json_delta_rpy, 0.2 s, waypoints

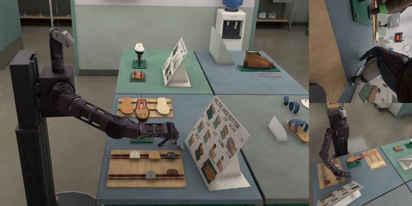R 638 -147 5, 57 12 -82, -20 98 0, 36, tips 12 6 105, 13 72 106, 5 36 62, -8 34 55, -18 33 49. Base. Camera 283 -1721 970, 13 90 -41, 99 -14 2

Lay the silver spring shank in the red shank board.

{"arm": {"position": {"x": 3.2, "y": -0.8, "z": 7.1}, "rotation": {"roll": 0.1, "pitch": 0.1, "yaw": -1.0}, "grip": 0.33, "thumb": {"thumb_x": 1.0, "thumb_y": 8.0, "thumb_z": 0.0}, "index": {"index_x": 1.0, "index_y": -7.0, "index_z": 0.0}, "middle": {"middle_x": 0.0, "middle_y": 0.0, "middle_z": -3.0}, "ring": {"ring_x": 0.0, "ring_y": 0.0, "ring_z": -3.0}, "little": {"little_x": 0.0, "little_y": 0.0, "little_z": -2.0}}, "base": {"forward": 0.1, "left": 0.0, "turn_left": 0.0}}
